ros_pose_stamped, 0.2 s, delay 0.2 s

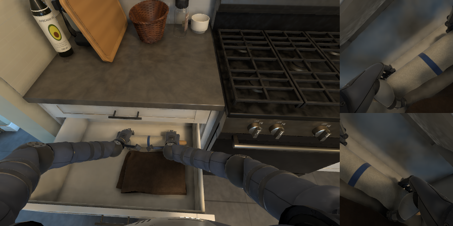R 515 -21 546, 10 -1 -99, 99 -10 11, 68, tips 15 6 125, 21 89 126, 4 89 126, -13 87 122, -28 90 109. L 538 205 546, 11 -1 -99, -99 10 -11, 69, tips 15 -5 125, 21 -89 126, 4 -89 126, -13 -88 122, -27 -90 109. Base. Camera 123 -4 1397, 58 -3 -81, -5 -100 0
right_pose: {position: {x: 0.5154, y: -0.0209, z: 0.5456}, orientation: {x: 0.741, y: 0.670, z: 0.034, w: 0.041}}
right_gripper: {position: 0.0680}
right_thumb: {thumb_x: 0.0149, thumb_y: 0.0059, thumb_z: 0.1246}
right_index: {index_x: 0.0211, index_y: 0.0889, index_z: 0.1258}
right_middle: {middle_x: 0.0038, middle_y: 0.0890, middle_z: 0.1255}
right_ring: {ring_x: -0.0126, ring_y: 0.0874, ring_z: 0.1220}
right_little: {little_x: -0.0276, little_y: 0.0901, little_z: 0.1089}
left_pose: {position: {x: 0.5377, y: 0.2051, z: 0.5461}, orientation: {x: -0.672, y: 0.739, z: -0.039, w: 0.036}}
left_gripper: {position: 0.0691}
left_thumb: {thumb_x: 0.0153, thumb_y: -0.0049, thumb_z: 0.1246}
left_index: {index_x: 0.0213, index_y: -0.0889, index_z: 0.1255}
left_middle: {middle_x: 0.0040, middle_y: -0.0891, middle_z: 0.1258}
left_ring: {ring_x: -0.0126, ring_y: -0.0884, ring_z: 0.1221}
left_little: {little_x: -0.0272, little_y: -0.0896, little_z: 0.1090}
base: {forward: 0.0000, left: 0.0000, turn_left: 0.000}

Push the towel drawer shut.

right_pose: {position: {x: 0.5146, y: -0.0208, z: 0.5518}, orientation: {x: 0.742, y: 0.669, z: 0.034, w: 0.040}}
right_gripper: {position: 0.0712}
right_thumb: {thumb_x: 0.0149, thumb_y: 0.0031, thumb_z: 0.1247}
right_index: {index_x: 0.0211, index_y: 0.0898, index_z: 0.1258}
right_middle: {middle_x: 0.0038, middle_y: 0.0900, middle_z: 0.1255}
right_ring: {ring_x: -0.0126, ring_y: 0.0892, ring_z: 0.1218}
right_little: {little_x: -0.0278, little_y: 0.0921, little_z: 0.1084}
left_pose: {position: {x: 0.5375, y: 0.2040, z: 0.5520}, orientation: {x: -0.671, y: 0.739, z: -0.039, w: 0.035}}
left_gripper: {position: 0.0710}
left_thumb: {thumb_x: 0.0154, thumb_y: -0.0039, thumb_z: 0.1245}
left_index: {index_x: 0.0213, index_y: -0.0895, index_z: 0.1254}
left_middle: {middle_x: 0.0041, middle_y: -0.0899, middle_z: 0.1258}
left_ring: {ring_x: -0.0125, ring_y: -0.0893, ring_z: 0.1221}
left_little: {little_x: -0.0275, little_y: -0.0917, little_z: 0.1082}
